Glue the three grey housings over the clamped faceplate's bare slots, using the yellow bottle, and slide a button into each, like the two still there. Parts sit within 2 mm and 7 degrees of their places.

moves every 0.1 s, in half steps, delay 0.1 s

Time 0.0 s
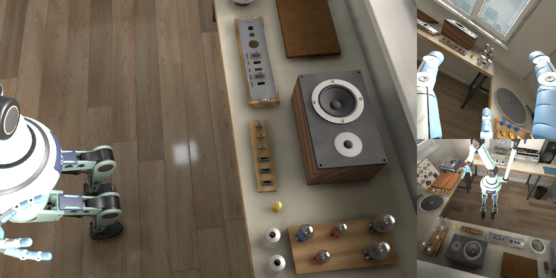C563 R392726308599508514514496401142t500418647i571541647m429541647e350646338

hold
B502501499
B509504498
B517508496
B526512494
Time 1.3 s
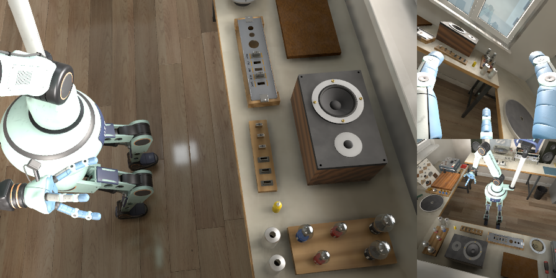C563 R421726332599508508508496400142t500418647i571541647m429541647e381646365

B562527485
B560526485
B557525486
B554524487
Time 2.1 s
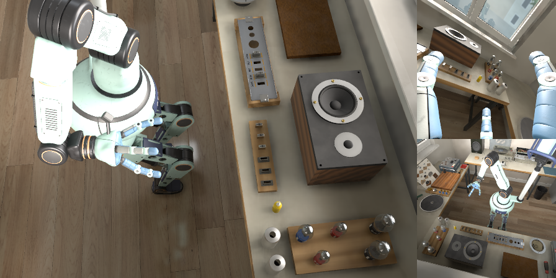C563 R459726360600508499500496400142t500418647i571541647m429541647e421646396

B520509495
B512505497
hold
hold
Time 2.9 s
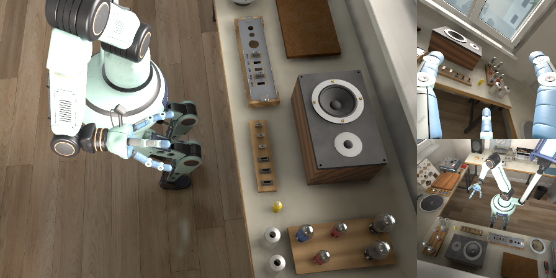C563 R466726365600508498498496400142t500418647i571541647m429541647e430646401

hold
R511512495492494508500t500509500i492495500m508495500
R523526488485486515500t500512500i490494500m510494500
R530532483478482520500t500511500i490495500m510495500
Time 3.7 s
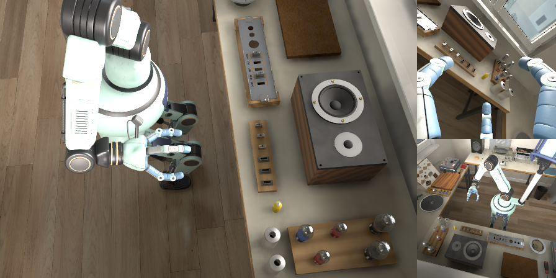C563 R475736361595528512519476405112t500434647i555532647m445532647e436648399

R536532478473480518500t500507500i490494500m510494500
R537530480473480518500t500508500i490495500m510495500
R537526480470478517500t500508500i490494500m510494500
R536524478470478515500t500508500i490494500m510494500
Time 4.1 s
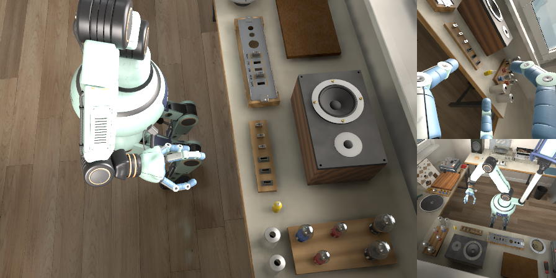C563 R483743356588543520539461416089t500442647i543525647m457525647e443649397

R538524477471478514500t500508500i490494500m510494500
R540524476471478513500t500509500i489494500m511494500
R542520476471478513500t500511500i490494500m510494500
R542516476470478511500t500512500i495497500m505497500
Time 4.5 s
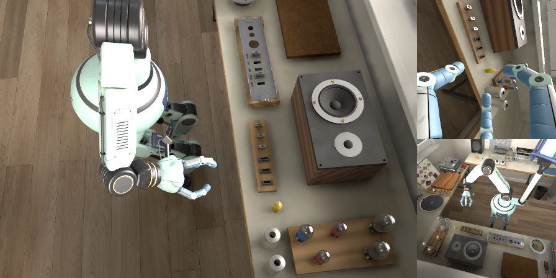C563 R491748351579557523556449435064t500453647i532518647m468518647e449651397

R544514475470478511500t500512500i496498500m504498500
R548514475470476511500i499499500m501499500
R551512476469476509500t500507498i489494496m511494496
R551510476468478507500t500505500i499500500m501500500
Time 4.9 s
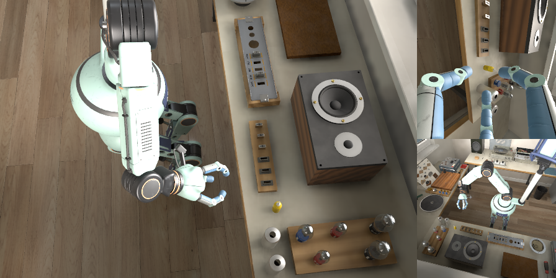C563 R500751346571567523569443456049t500465647i527515647m473515647e456652397

R551508478470478506500t500509497i490494496m510494496
R556504478468476507500t500501501i504502502m496502502
R558504477469476504500i504502501m496502501
R563508479469478504500
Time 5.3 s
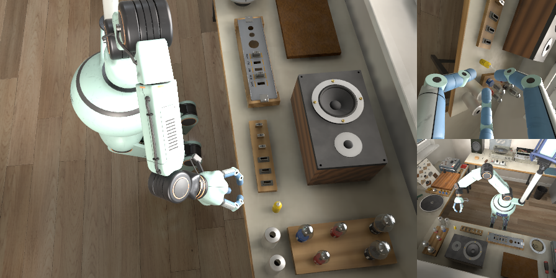C563 R513753341562576517578439487036t500472646i521512645m479512645e462654398

R565516483471480504500
R561534489475482502500
R551550493483488501500
R536552498491494499500
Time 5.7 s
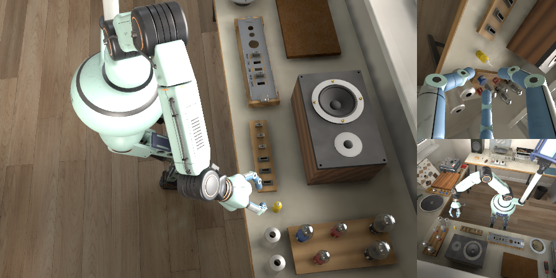C563 R526759337558580511580441510044t500470647i526515646m474515646e469657398

R520544500496498500500
R507526501
hold
hold
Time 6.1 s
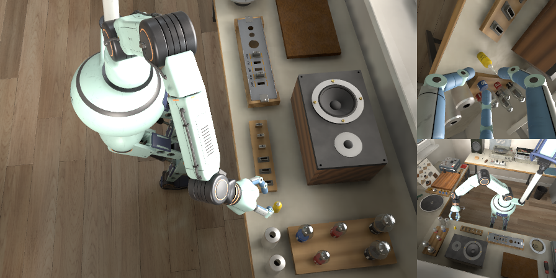C563 R530767337558581510580441513044t500470647i526515646m474515646e473662395

hold
R511516500
R523534499
R529542501
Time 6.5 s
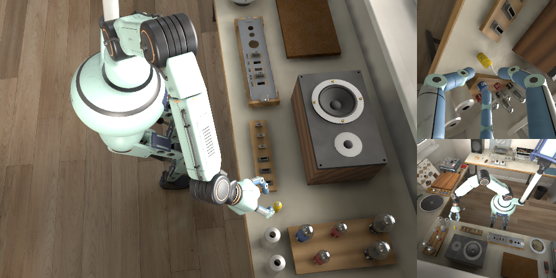C563 R531768337558581510580441513044t500470647i526515646m474515646e473662394

R525540502
R523536503
R525534502
R526536504
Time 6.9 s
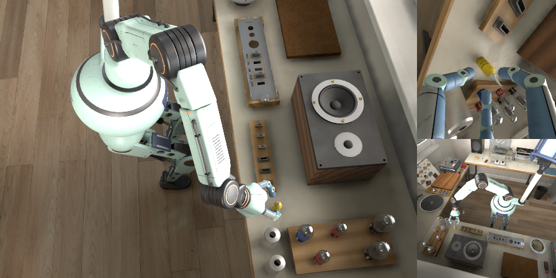C563 R536777337558581510580441513044t500470647i526515646m474515646e478668391

R524536505
R523532503
R519526503
R512516502
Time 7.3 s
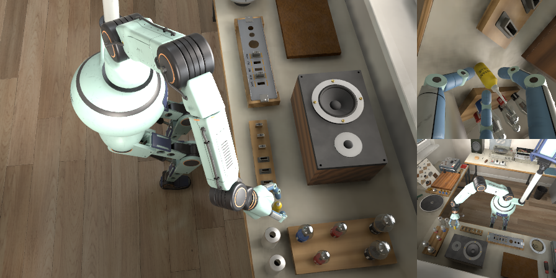C563 R542785338558581510580441513044t500470647i526515646m474515646e481674389

hold
hold
Rt500506500i495497500m505497500
Rt500512500i490494500m510494500
Rt500512500i490494500m510494500
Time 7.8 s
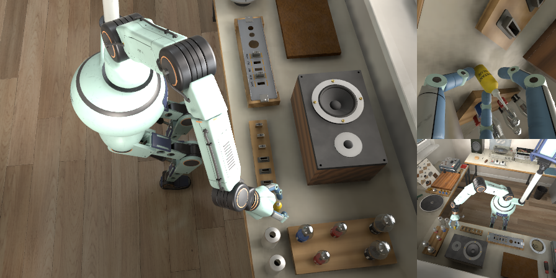C563 R543786338558581510580441513043t500470647i525515646m474515646e483675389

Rt500511500i490494500m510494500
Rt500504498i496498498m504498498
Rt500504498i494497497m505497497
hold
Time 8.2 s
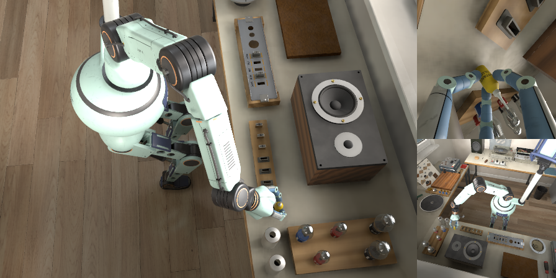C563 R543786338558581510580441513023t500482647i518510648m483510648e482675389

hold
R500472500t500502499i495498498m505498498
R501440502
R501406506499500503500
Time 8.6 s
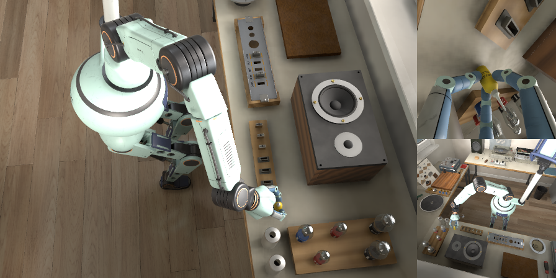C563 R543786339558581510580441513022t500482646i517509646m483509646e482674390

R503386512498498505500m505499498
R506378524495494509500
R509376537492492512500
R514390553487490516500
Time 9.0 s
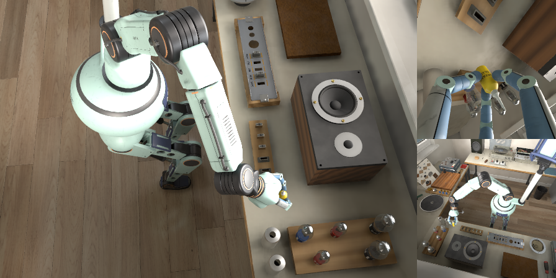C563 R544764340556582509581443515022t500482646i517509646m483509646e478661400

R517408571483486522500
R522432586480484528500
R525460598477482532500
R527480614475478537500
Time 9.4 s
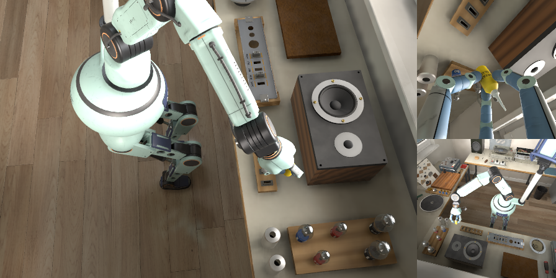C563 R546742354543590503586458528022t500482646i517509646m483509646e475648419

R529492624472476540500
R531498628470476541500
R532500630470474541500
R530500631470474541500
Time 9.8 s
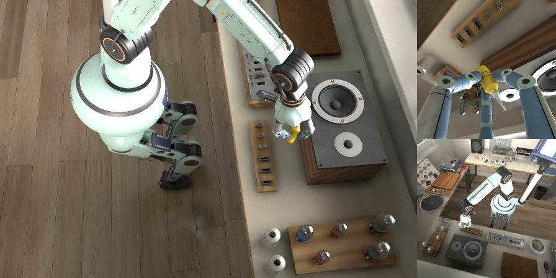C563 R552739382514598486587494549022t500482646i517509646m483509646e477644435

R530502631468476542500
R529502629470478541500
R529502629470476541500i494499497m506499498
R529504629470476541500
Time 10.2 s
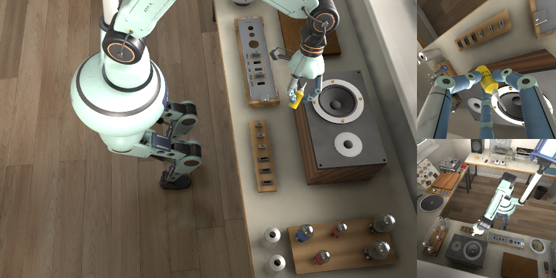C563 R557739406491594467575528560022t500482646i517509646m483509646e486648446

R528510625471478539500
R526528617475478537500
R522548602477482534500
R517572584480484528500
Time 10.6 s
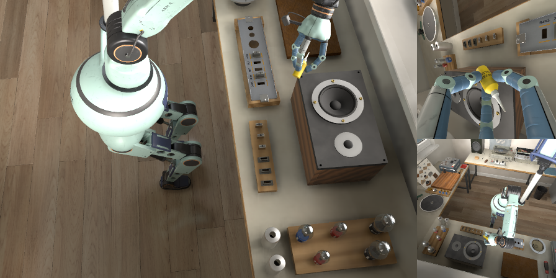C563 R563740436472576442548564560022t500482646i517510646m483510646e501662460

R512594569483486522500
R509614553489490515500
R507624536492494512500
R503626523497496508500
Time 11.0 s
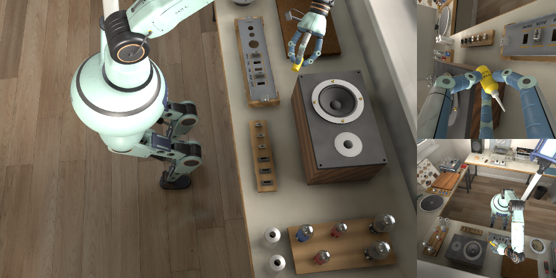C563 R566759451466562429530578555022t500482646i517510646m483510646e513682472

R501618513499498503500
R502586504500498500500
R500556500
R500528500
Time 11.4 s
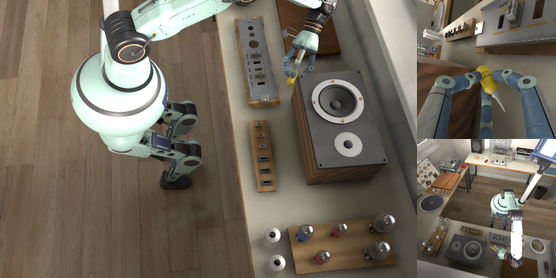C563 R566781455465559427525581553022t500482646i517510646m483510646e520700477

hold
hold
Ri494499498
hold
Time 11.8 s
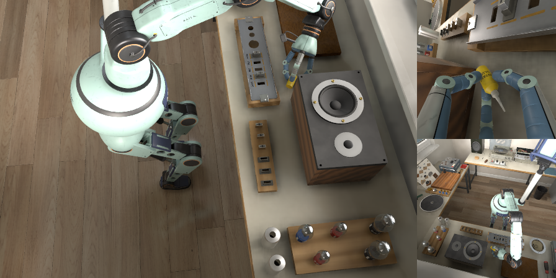C563 R567787455466559427525581554022t500482646i517510646m483510646e520702477

R500504500498500501500
R500508500
R500510500498500501500
R500508500496498502500
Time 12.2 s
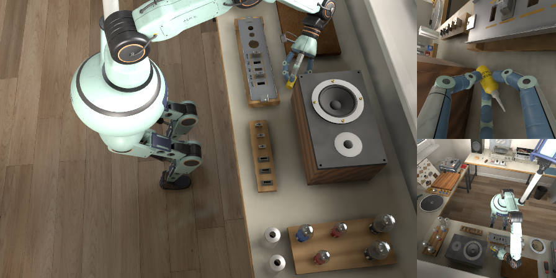C563 R567788455465559427525581553022t500482646i517510646m483510646e520703477

R500510500t500501499
R499510503
R501510502498500501500
R500510500496498502500t500501500
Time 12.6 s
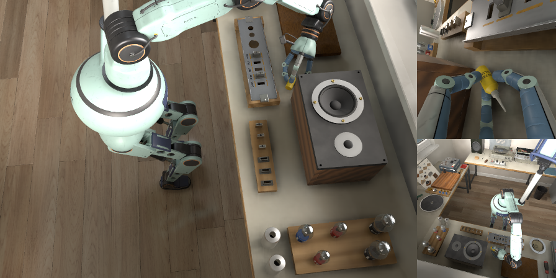C563 R567790455465557425524582552022t500482645i517510646m483510646e521705478

R500510500496498502500
R500498500500500500500t500501500m506500498
Ri495501499
Ri495500498
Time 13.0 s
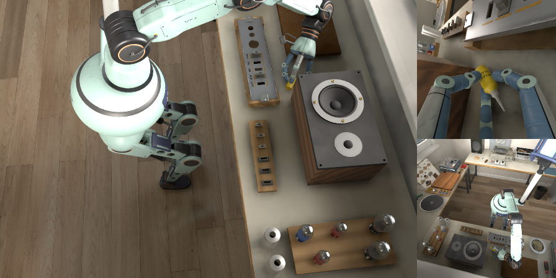C563 R567790455466556424523583551022t500482646i517509646m483509646e521707478

hold
Ri494499498
hold
Ri497499499m503499499
R498496501t500499500i499500500m500499500
Rt500498500i502501500m498501500
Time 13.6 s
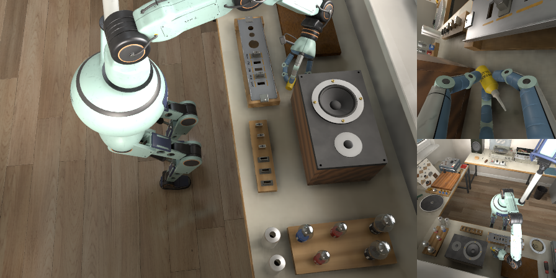C563 R567790455465556425523583551022t500482646i517510646m483510646e521706478

R500498500t500495500i504502500m496502500
Rt500495500i504503500m496503500
hold
Rt500497500i501501500
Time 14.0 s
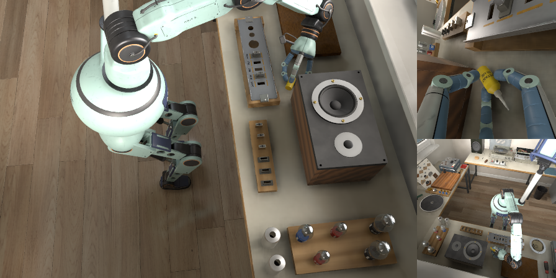C563 R567789455465556425523583551030t500478646i520511646m480511646e521706478

R499490498502500499500t500495500i503502500m497502500
R499474498506500498500m497502500
R498470496517500493500
R497480493529500486500
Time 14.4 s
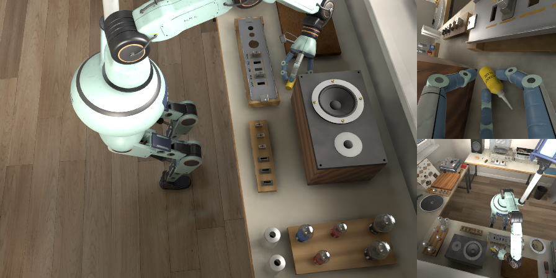C563 R566788455466557425523582552036t500474646i523513646m477513646e520703478

R495492489541502480500
R494496487551502478500
R494496485553500477500
R494496485553500475500
